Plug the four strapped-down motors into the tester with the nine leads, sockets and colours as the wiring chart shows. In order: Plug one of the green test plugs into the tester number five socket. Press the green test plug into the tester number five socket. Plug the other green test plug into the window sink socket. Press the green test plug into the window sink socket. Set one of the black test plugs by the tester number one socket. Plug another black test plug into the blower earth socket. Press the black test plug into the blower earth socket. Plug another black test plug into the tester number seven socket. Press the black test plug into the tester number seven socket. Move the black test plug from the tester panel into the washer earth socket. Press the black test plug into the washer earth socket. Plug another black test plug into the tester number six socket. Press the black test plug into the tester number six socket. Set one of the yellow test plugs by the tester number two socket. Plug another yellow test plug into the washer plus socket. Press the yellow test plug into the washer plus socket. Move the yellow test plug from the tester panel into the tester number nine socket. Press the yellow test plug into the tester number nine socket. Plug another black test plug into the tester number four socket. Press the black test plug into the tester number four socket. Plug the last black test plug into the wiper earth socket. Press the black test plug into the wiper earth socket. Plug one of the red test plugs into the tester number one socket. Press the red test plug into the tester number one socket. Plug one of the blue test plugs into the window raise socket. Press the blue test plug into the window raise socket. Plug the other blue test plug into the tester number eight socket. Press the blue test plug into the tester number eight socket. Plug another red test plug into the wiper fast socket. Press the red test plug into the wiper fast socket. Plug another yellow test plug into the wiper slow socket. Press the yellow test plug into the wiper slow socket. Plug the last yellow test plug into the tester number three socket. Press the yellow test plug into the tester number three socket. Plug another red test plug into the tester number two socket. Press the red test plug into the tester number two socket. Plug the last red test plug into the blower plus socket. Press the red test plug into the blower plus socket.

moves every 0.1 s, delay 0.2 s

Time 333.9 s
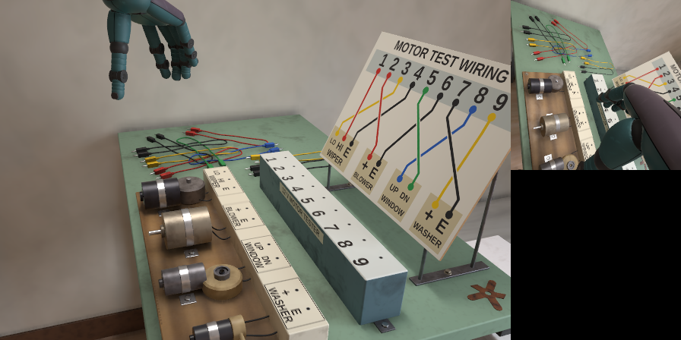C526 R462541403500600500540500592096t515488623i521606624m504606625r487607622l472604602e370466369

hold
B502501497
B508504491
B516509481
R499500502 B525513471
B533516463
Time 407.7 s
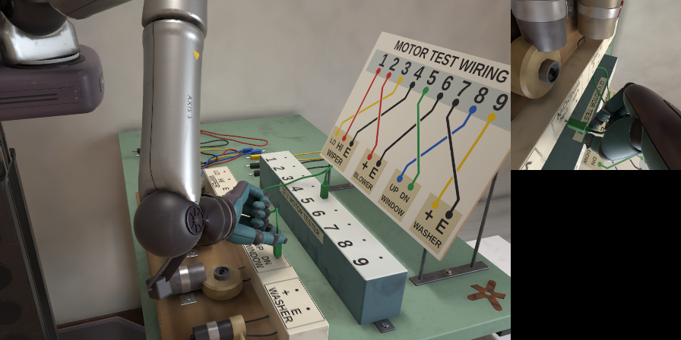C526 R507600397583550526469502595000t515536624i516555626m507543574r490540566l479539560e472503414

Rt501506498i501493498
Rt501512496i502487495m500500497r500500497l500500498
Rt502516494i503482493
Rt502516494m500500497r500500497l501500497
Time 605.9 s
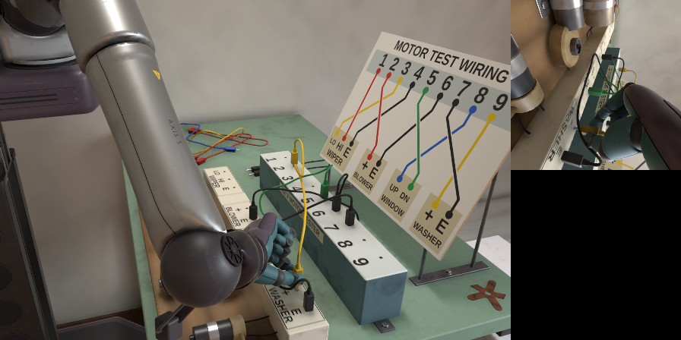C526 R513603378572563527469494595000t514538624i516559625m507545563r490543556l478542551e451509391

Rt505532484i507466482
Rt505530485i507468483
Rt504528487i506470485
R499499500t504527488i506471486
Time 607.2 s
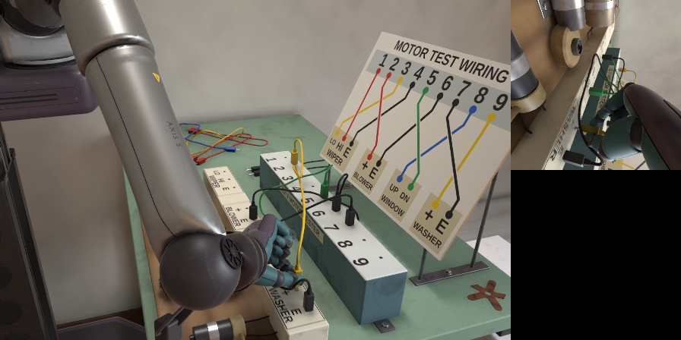C526 R513604378572563527469494595000t514539624i516559626m507545563r490543556l478542551e451510391

R500503500
hold
hold
hold
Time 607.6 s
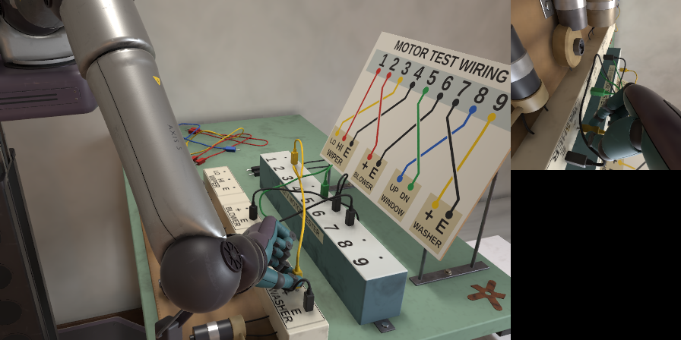C526 R513604378572563527469494595000t514539623i517559626m507545563r490543556l478542551e451511391

hold
Rt503521491i503475489r500500501e497501498
R499501501t502510496i501486494m499501503r500499504l500499501
Rt501497500i499498499m499499506r500498509l500499505
R500500500t501493501i498502500m500497509r500499506l501498505
R501494502t501493501i499503500m500499505r500499503l500499504
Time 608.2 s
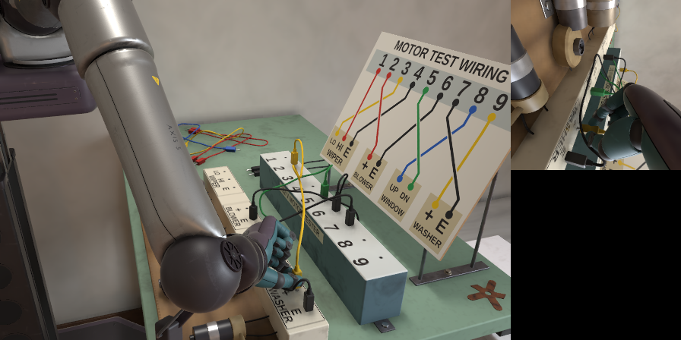C526 R513605378572563527469494595000t514538624i517559626m506545564r490542558l478541552e450511390

R502488503m500500502r500500502
R502484504t501496501m500500502l500500502
R501485504m500500502
Rt500498500m500500502r500500502
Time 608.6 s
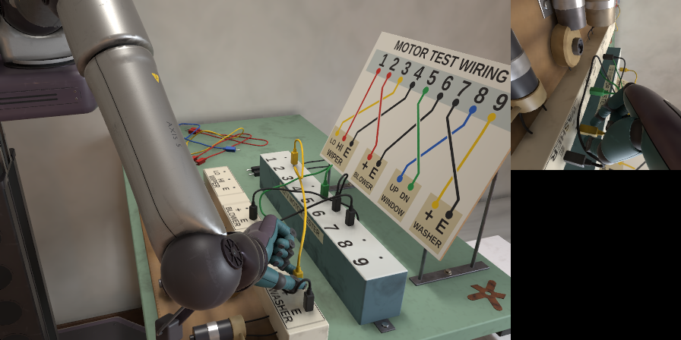C526 R513603378572564527470494595006t515531624i515562625m506544571r490541564l478540556e450508391

R500495502m500500502r500499501l500500502
Rt499501500i500499500
Rt499502500
Rl501499501
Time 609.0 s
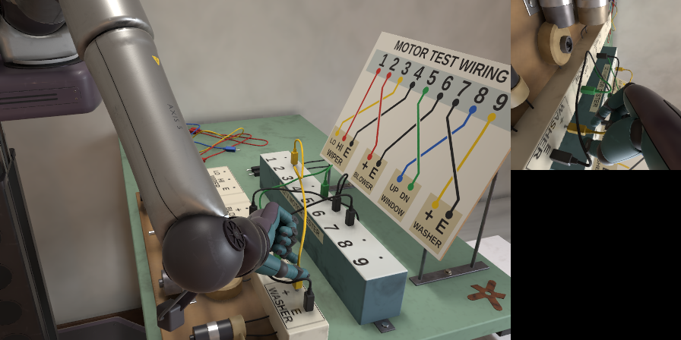C526 R514600379572564527470494595008t515530625i515562625m507543574r490540566l478540559e450506391

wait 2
Rt500506500i500495500
hold
Rt500506500i500494500
Rt500506500i501494500
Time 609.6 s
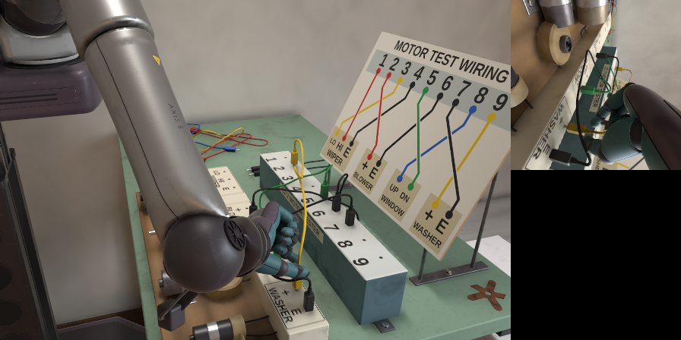C526 R514600379572563527470494595002t515534625i516560626m507543574r490540566l479539560e450506391

Rt500506500i501494500
Rt501503499i501496499
Rt501511496i502489496m500500499r500500499l500500499
Rt502518493i503482493m500500497r500500497l500500497
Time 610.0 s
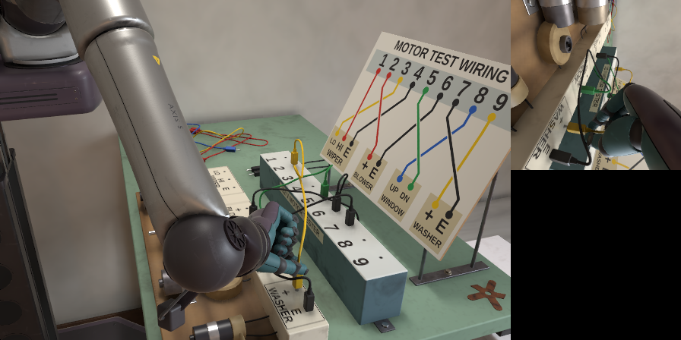C526 R514600379572563527470494595000t514538626i516556627m507543574r490540566l479539560e450506391

Rt502521492i503479492l501500497
Rm500500497r500500497
Rm500500497r500500497l501501497
Rm500500497
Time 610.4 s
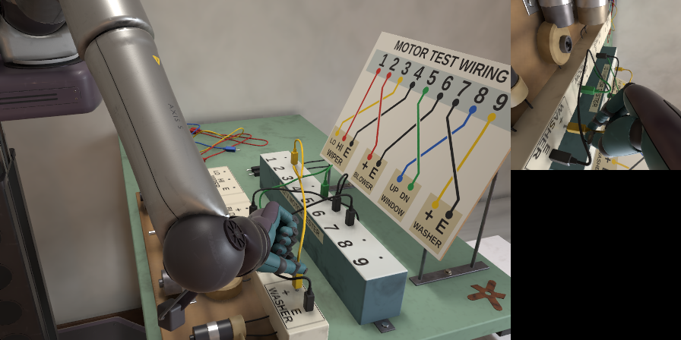C526 R514600379572563527470494595000t515540625i518554626m507543571r490540563l479539557e450505391

R499503500m500500497r500500497
R499506499m500500497r500500497l500500498
R499508499
R499510498m500500497r499501498l500500498
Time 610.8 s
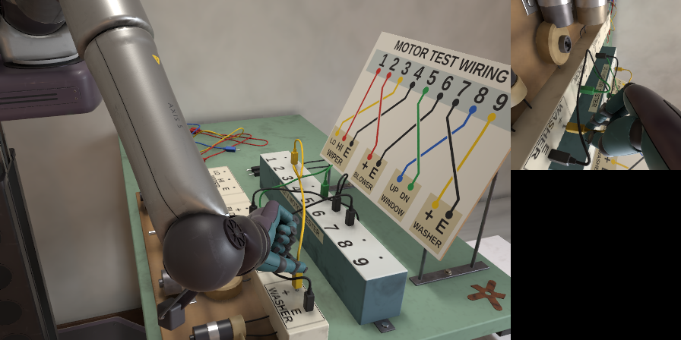C526 R514600379573563527469494595000t514540625i520554627m507543568r491540560l479540555e450506391

R499510498
R499511498
R500512499m500501498r500501499l500501499
R499511500
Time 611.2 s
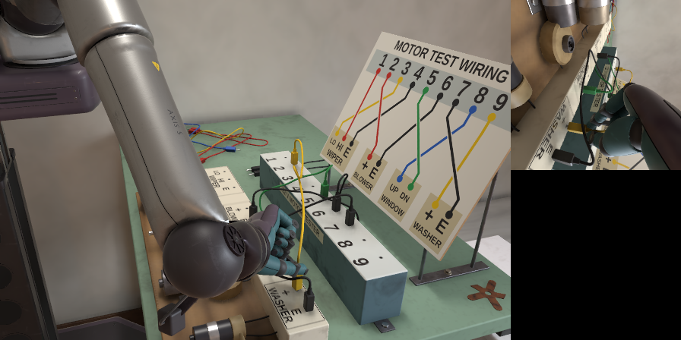C526 R513601378573563527469494595000t513540624i519555627m507543565r490540558l479540553e450508391

R499512500
Ri501479491m500501499r500501499l500501499
hold
hold
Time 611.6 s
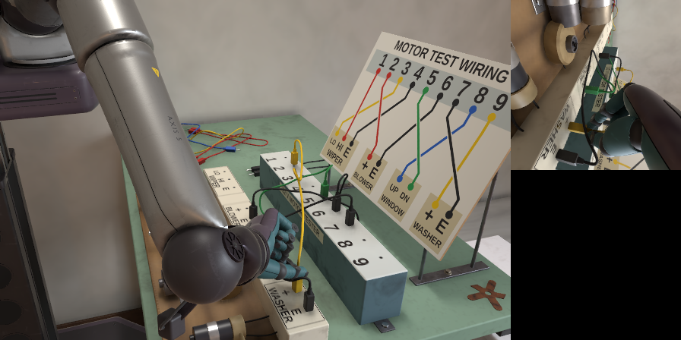C526 R514602378573562528469494595000t512540624i519555627m507544563r490541557l479541552e450509391

Rr499502499
hold
R500508500
R500505501t506512496i503486495m500500502r500499502l500499501
R500502501t505499499i500499498m500499507r500499503l500499503
R500500501t504490500i499508499r501496507l501498507
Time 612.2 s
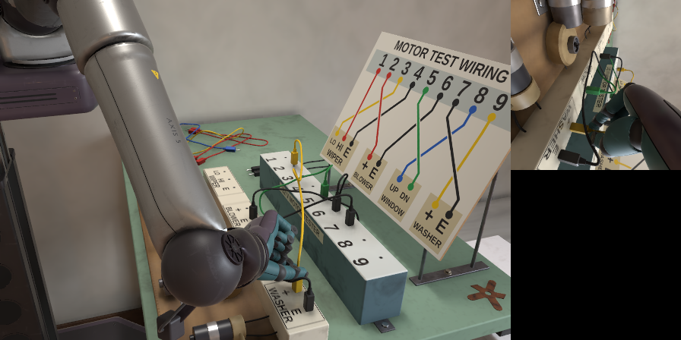C526 R513602378573563528469494595000t510540624i516555627m507545563r490543556l478542551e450509391

R499498501t504489500i499509499m500499508r500498508l501499505
Rt503489500i499509499r500499506
Rt502492501m500499504r500501503l500500502
Rt501495500i500501500m500500502r500500502
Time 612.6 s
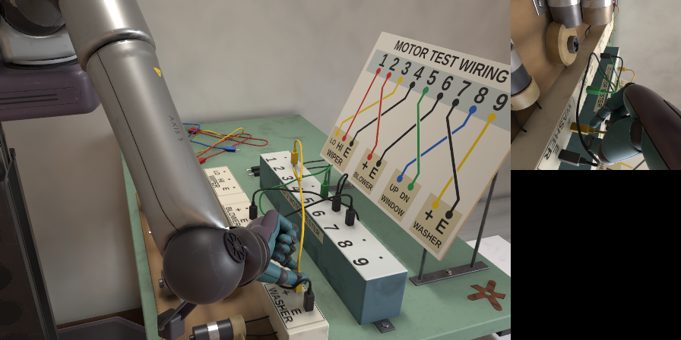C526 R513602378572563527470494595008t515530624i515563625m507544572r490540564l479540557e451508391

R496497499
R485489496t500499500l500500501
R474478492t500501500
R472462491e482466497
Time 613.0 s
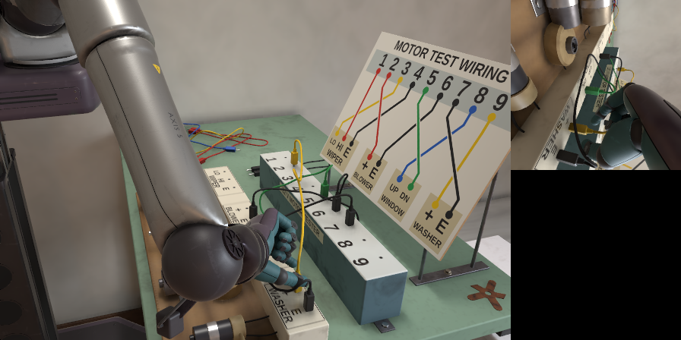C526 R512601378572563527470494595013t516526624i515565625m507544574r490540566l478540559e450507391

R479448492500501500500t499503500l501499501
R492439495500505500500
R503437501500510500500
R511443516500516500500
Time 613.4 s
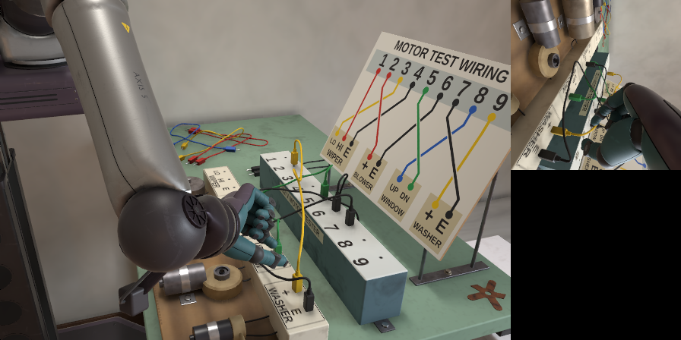C526 R505586374573563525472495596010t515528624i515564625m507544574r490540566l479539560e444493391

R515451532500519500500t500501500
R515463549500520500500e487438537
R513474560499521500500e486444539
R511484566499521500500
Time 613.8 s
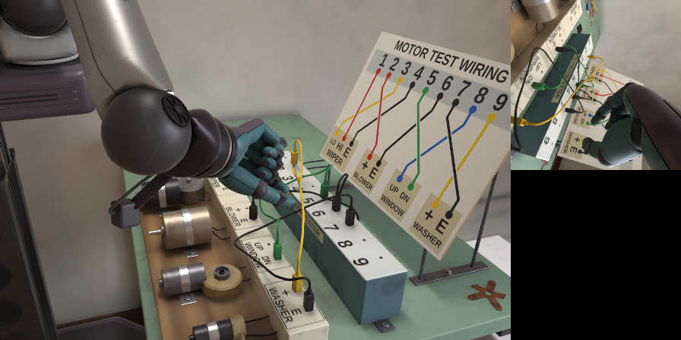C526 R510568382577564510492495600009t515529624i515564625m507544574r490540566l479539560e441472401

R509491569499521500500
R508495570499521500500
R507498570500521501500
R506500570500520501500
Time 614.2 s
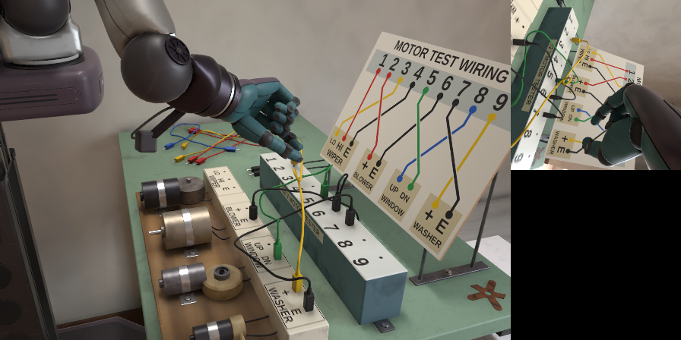C526 R514564404577563489517496598009t515530624i515564625m507544574r490540566l479539560e437456415

R506503570500520501500
R505505568499520501500
R504507566499520501500
R502509563499519501500
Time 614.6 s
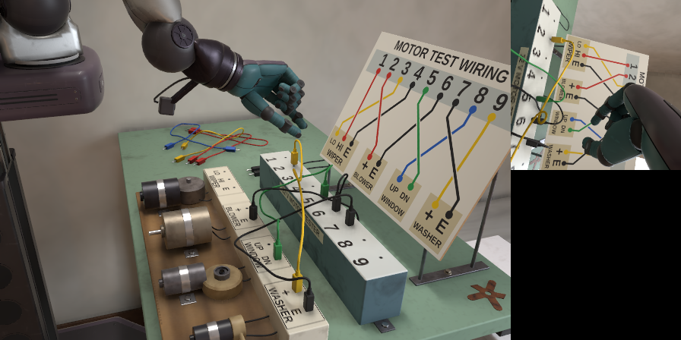C526 R516565427572564471540497592009t515530624i515564625m507544574r490540566l479539560e437450426

R502512562500519501500
R501516561500520501500
R500520561499521501500
R498527559499522501500e547521557
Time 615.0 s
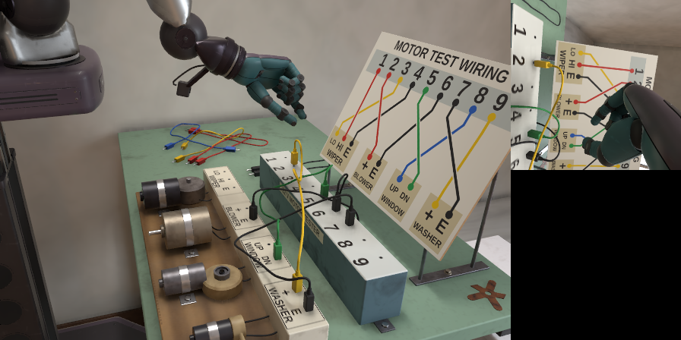C526 R517568448563565456559497581009t515530624i515564625m507544574r490540566l479539560e446449440

R496533557498522500500e549529557
R496538549499521500500
R497542541499520501500
R500542527499518501500
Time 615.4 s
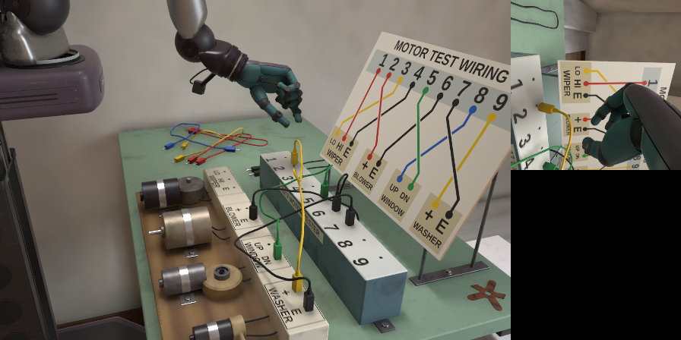C526 R516579468549565442577499564009t515530624i515564625m507544574r490540566l479539560e462458459

R501540514499515501500
R502530504499511500500
R501517499
R500506499
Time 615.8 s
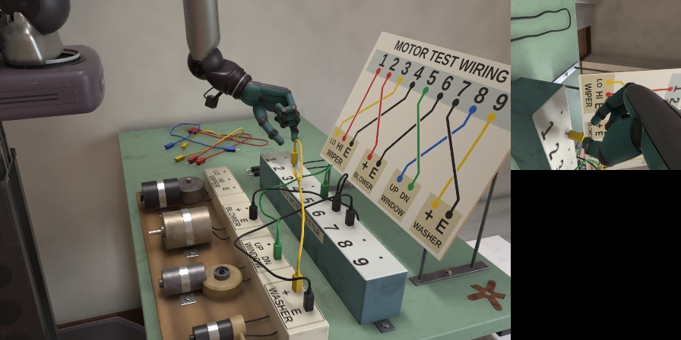C526 R516592474537564433587500548009t515530624i515564625m507544574r490540566l479539560e473471471

hold
hold
hold
hold
hold
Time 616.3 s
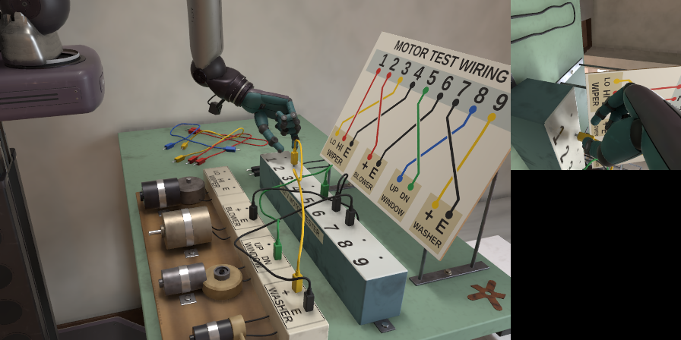C526 R516594474536564432588500547009t515530624i515564625m507544574r490540566l479539560e474473472

R500499498
hold
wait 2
R500500498
R504504491
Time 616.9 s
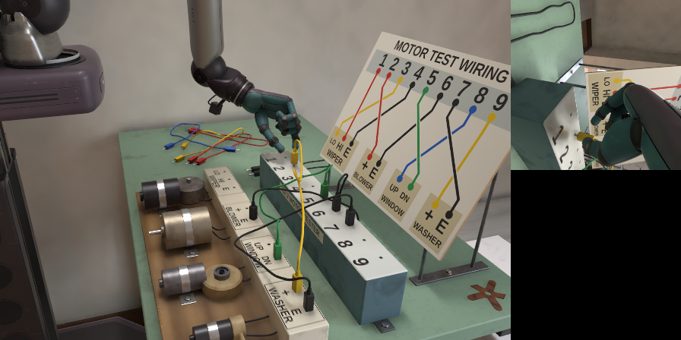C526 R517594474536564432588500547009t515530624i515564625m507544574r490540566l479539560e474473471

R507507484
R508508481e506508486
R507507483
R504504489
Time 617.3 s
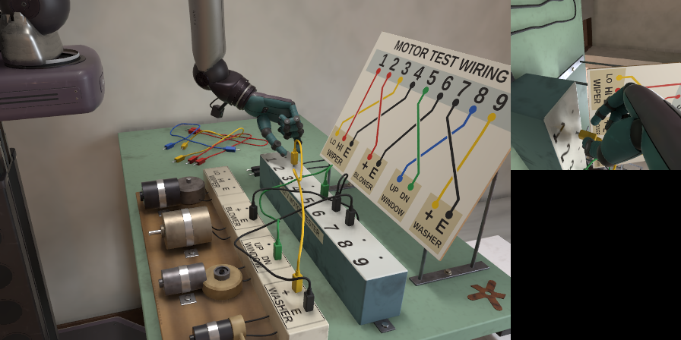C526 R519596470536564432588500547009t515530624i515564625m507544574r490540566l479539560e475475469

hold
hold
hold
Rt500504500i500496500
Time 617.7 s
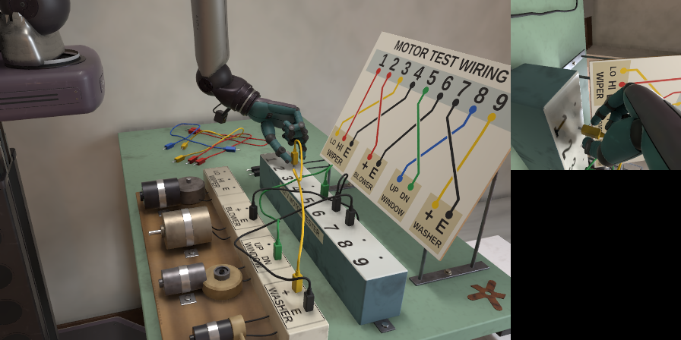C526 R520597468536564432588500547009t515530624i515564625m507544574r490540566l479539560e476476467

hold
Rt500504500i500496500
Rt500504500i501496500
Rt500504500i501496500
Rt499500500i500499500
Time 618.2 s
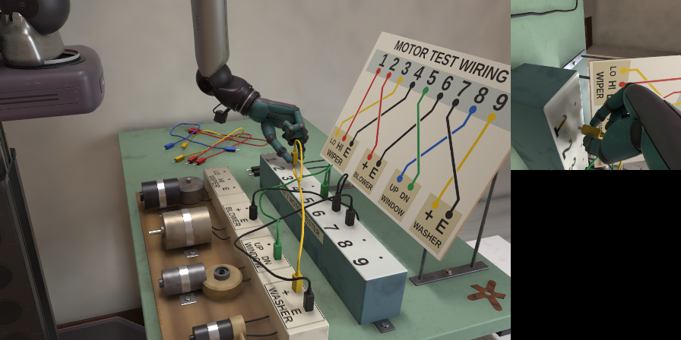C526 R520597468536564432588500547004t515533624i516560625m507544574r490540566l479539560e476476467

Rt501516494i502485494m500500499r500501498l500501498
Rt504531485i506470484m500500497r500500497l500500497
Rt506541476i508462475l501500497
Rm500500497r500500497l501500497
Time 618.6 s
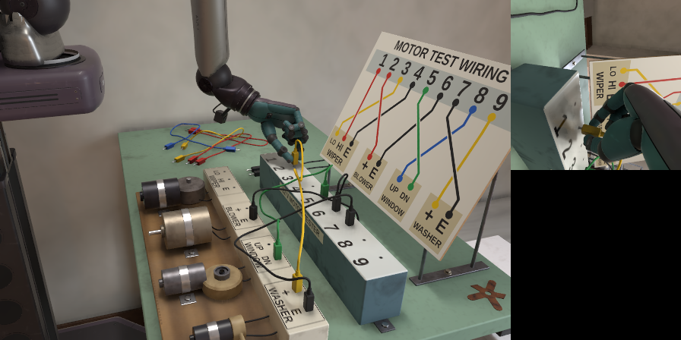C526 R520597468536564432588500547000t515536624i516558625m507544574r490540565l479539559e476476467

Ri509462475m500500497r500500497
Rm500500497r500500497l500500498
Rm500500497r500500497l500500498
Rt505537479i508463477m500500497l500500498
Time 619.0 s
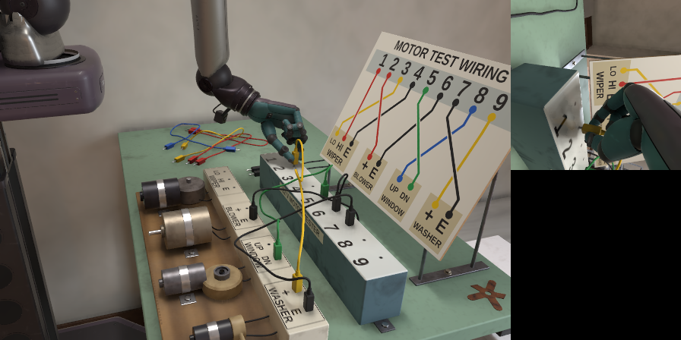C526 R520597467536564432588500547000t515538623i516557625m507544570r490540562l479539555e476476467

Rt505536480i508464478m500500497r500501497l500501498
R500498500t505534482i507465480m500500497l500501498
R500495500t505533483i507466481m500500497r500501498
R499491500t505532483i507467481r500501498l500501499
R499487499t504531484i506468482m500501498l500501499
